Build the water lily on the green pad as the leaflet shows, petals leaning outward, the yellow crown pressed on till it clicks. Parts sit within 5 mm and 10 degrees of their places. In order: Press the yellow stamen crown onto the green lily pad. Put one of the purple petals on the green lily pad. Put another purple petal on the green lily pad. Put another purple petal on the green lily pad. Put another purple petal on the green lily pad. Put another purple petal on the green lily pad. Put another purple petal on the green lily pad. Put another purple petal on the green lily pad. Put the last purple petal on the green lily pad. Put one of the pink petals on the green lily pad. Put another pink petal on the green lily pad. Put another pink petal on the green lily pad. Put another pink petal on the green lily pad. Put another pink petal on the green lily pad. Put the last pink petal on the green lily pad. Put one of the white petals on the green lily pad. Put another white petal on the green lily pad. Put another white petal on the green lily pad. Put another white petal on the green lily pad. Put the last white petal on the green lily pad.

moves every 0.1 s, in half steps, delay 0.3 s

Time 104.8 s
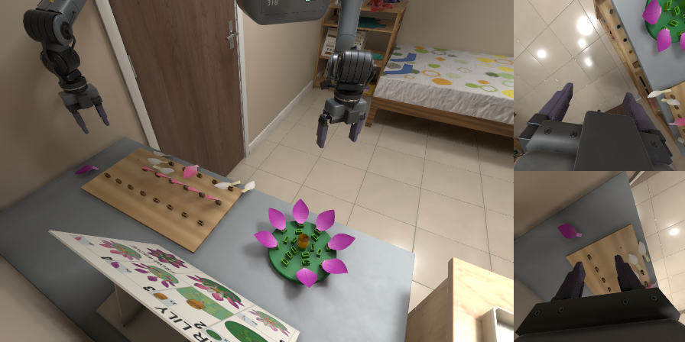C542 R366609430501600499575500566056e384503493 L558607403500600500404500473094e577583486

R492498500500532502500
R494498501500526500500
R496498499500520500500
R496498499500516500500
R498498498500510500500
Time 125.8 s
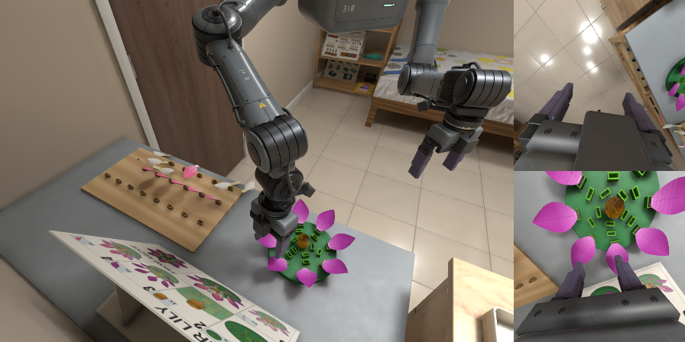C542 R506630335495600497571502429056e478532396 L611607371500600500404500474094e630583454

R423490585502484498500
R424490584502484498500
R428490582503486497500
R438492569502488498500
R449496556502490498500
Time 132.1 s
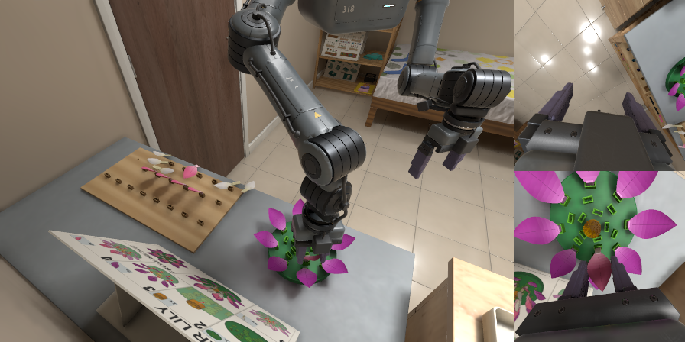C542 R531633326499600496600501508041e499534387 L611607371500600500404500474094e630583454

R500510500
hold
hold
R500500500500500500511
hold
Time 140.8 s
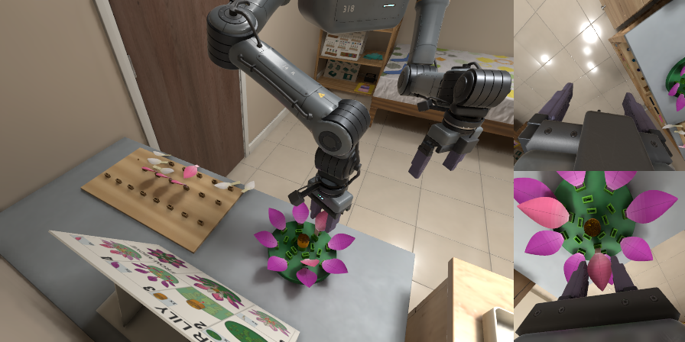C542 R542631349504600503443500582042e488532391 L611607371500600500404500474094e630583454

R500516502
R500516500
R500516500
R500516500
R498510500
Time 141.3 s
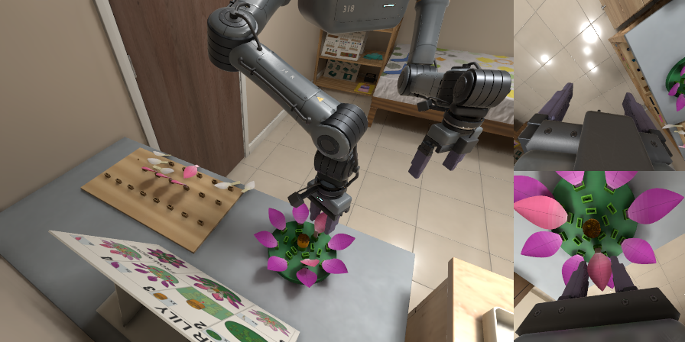C542 R542634350503600501443501582042e488533391 L611607371500600500404500474094e630583454

hold
hold
hold
R500500500500500500510
hold
hold
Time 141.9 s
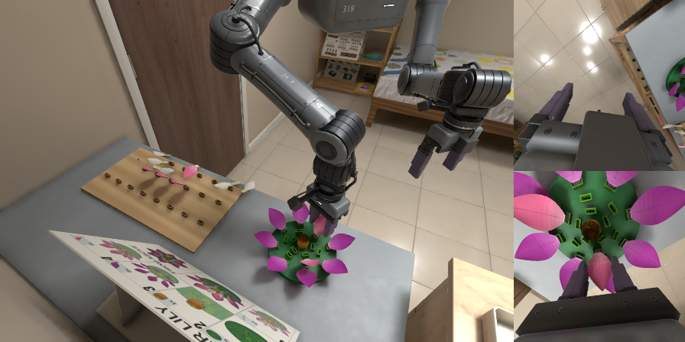C542 R542636349503600501443501582042e489535391 L611607371500600500404500474094e630583454

hold
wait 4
R494480501500504500500
R487460505500510500503
R464458512500524500500
R442468523502542502500
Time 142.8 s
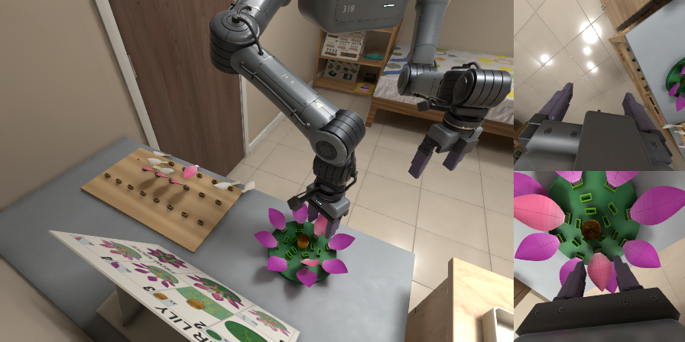C542 R542636349503600501443501582052e489535391 L611607371500600500404500474094e630583454

R416482537502562502500
R399492545502574502500e416484556
R390498549502580502500
R392498547502582502500
R392498549502582502500
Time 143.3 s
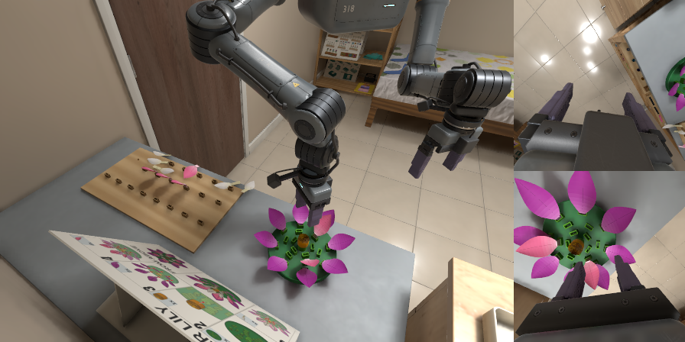C542 R529628354503600501473500596055e475531397 L611607371500600500404500474094e630583454

R392498549502582502500
R392498547502582502500
R390498547500582502500
R390496547500582502500
R392496549500582500500
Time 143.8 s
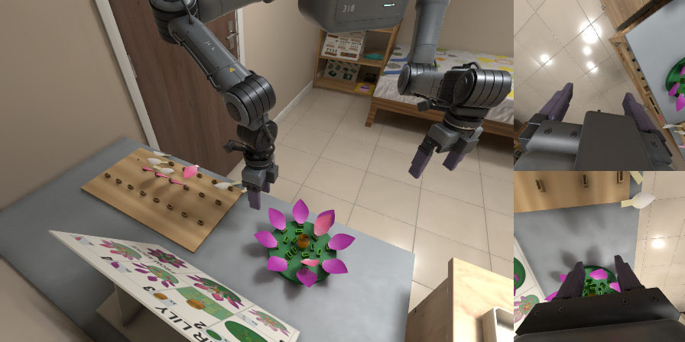C542 R499627367502600501548498588055e454526416 L611607371500600500404500474094e630583454

R390498549500582500500
R390498549502582502500
R392498547500580502500
R397498545500576502500e485474552 Le500502500
R411498540500568500500
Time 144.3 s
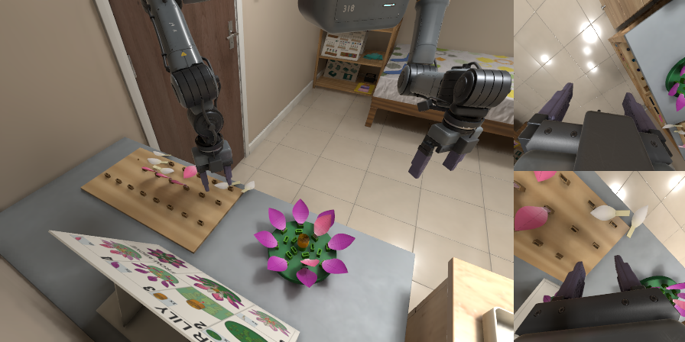C542 R469626380501600500596499527055e442516436 L611607371500600500404500474094e630583454

R427500531500556500500
R448508524500538502500
R468514513500524500500
R487514507500512500500
R496510501
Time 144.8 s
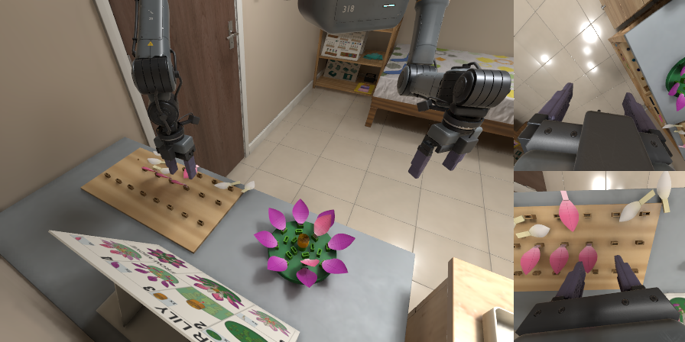C542 R442626391500600500592500461055e439509449 L611607371500600500404500474094e630583454

R502506498
hold
hold
R500500500
hold
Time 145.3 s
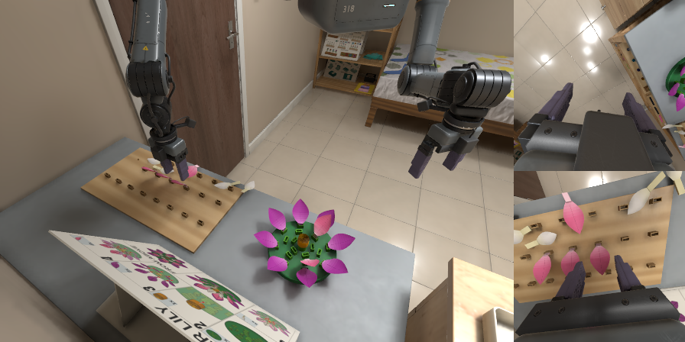C542 R438629393500600500587500451055e439509448 L611607371500600500404500474094e630583454

hold
R500516500
R500530500498500500497
R500534500
R500530500500500500500
R500526500
R500524500
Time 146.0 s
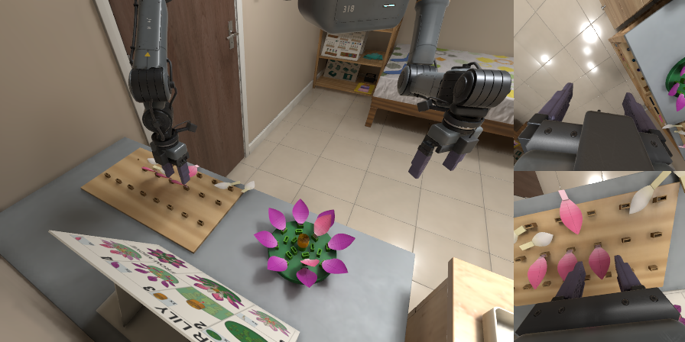C542 R438633393500600500587500451055e439510447 L611607371500600500404500474094e630583454

R500514502500500500497
R500504500
hold
R500500500500500500497
hold
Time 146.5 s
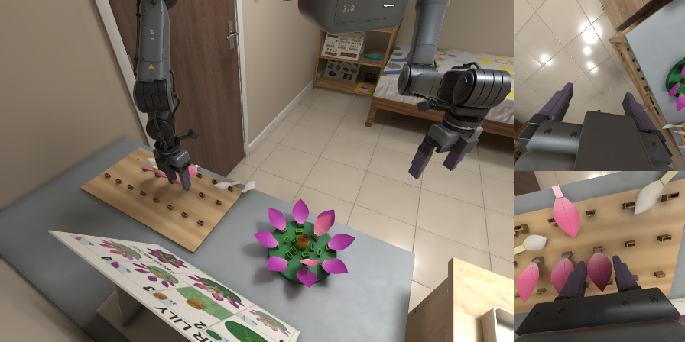C542 R438639393500600500587500451049e440513443 L611607371500600500404500474094e630583454

R500500500500500500497
hold
R500500500500500500497
hold
hold
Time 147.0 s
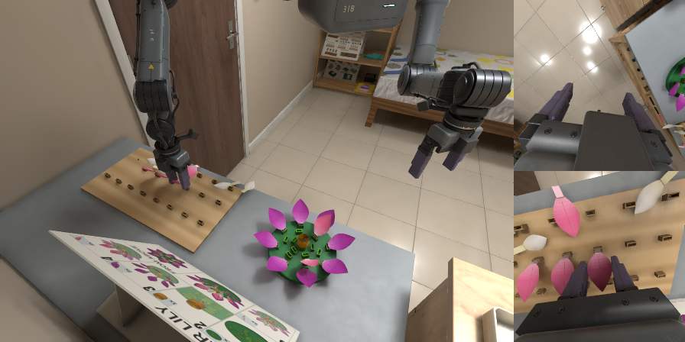C542 R438639393500600500587500451043e440513443 L611607371500600500404500474094e630583454

hold
R502476500
R505450497500498500500
R518428488500492500500
R538422477500482500500
R569438460500470498500
R593462447500458498500
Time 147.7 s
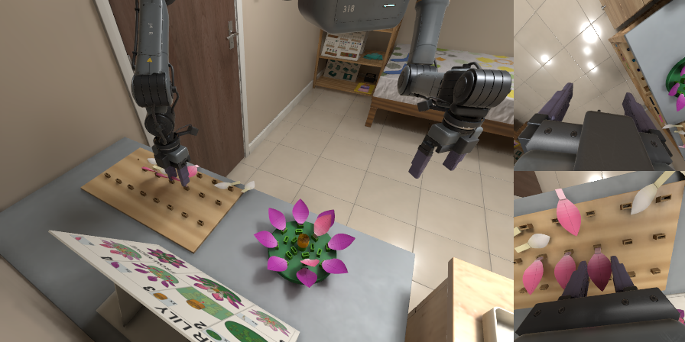C542 R439633393500600500587500452042e439511446 L611607371500600500404500474094e630583454

R605482438500452500500
R607496439500452500500
R609502439500452498500
R607500439500452498500
R607500437500452498500
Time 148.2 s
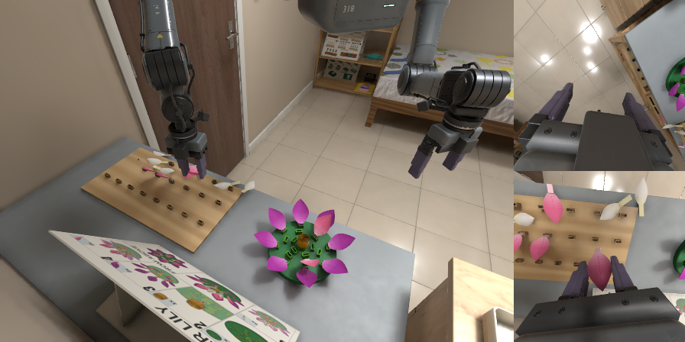C542 R458619382501600499598499481041e440511443 L611607371500600500404500474094e630583454

R607500437498452500500e546534420
R607500437498452500500e554526418
R607500439498452498500e560522419
R607500439498452498500
R607500439498452500500
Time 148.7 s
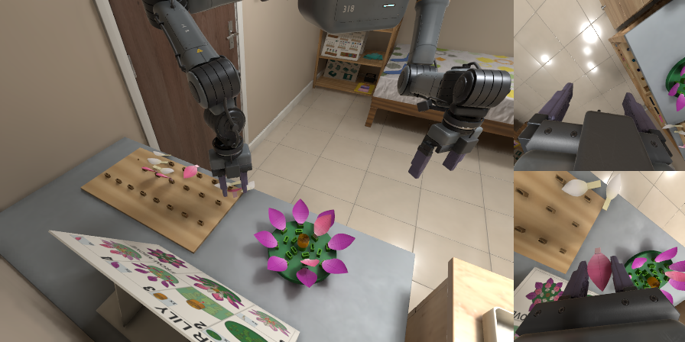C542 R488620365502600499596498527041e450522422 L611607371500600500404500474094e630583454

R605500440498452500500
R607500437498452498500
R603506440498454500500
R598512443496456501500
R580526456496464499500
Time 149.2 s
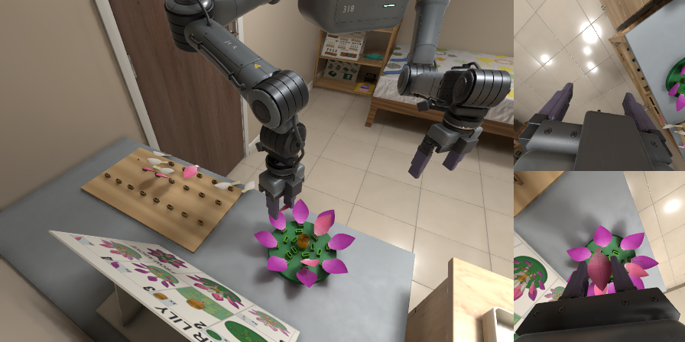C542 R518619348503600498574499567041e469528401 L611607371500600500404500474094e630583454

R556538467498474498500
R531542483500486500500
R513536493498494500500
R502526498
R498514500500500500500
